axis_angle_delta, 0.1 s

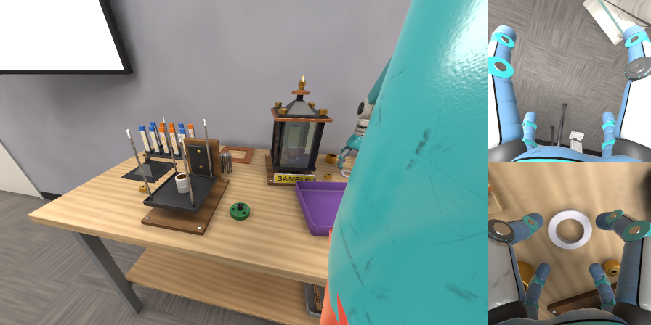R 109 -768 807, 1 0 -100, 70 72 1, 74, tips 0 -44 123, 44 0 123, 0 44 123, -43 0 123. L 272 330 1151, 1 1 -100, 0 -100 -1, 126, tips 0 73 123, 73 0 123, 0 -73 123, -73 0 123. Base. Head -54 29. Camera 129 -74 1123, 51 -71 -48, -81 -58 0

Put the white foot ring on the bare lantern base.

right position: -0.1 0.0 -1.0; rotation: -0.98 0.03 0.20 0.1; gripper: 7.4; thumb: 0.0 0.1 0.0; index: 0.0 0.0 0.1; middle: 0.0 0.0 0.1; ring: 0.0 0.0 0.0
left position: 0.0 0.0 -0.1
base: 0.0 0.0 0.0
head: 0.1 0.0
